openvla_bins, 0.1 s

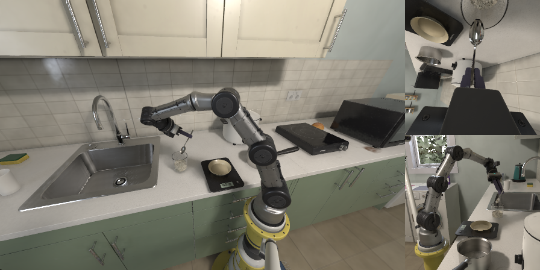R -69 3 691, 55 31 78, -70 -34 63, 7. Camera 524, 0 -88 -48

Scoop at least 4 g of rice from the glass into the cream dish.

126 137 133 132 130 125 0
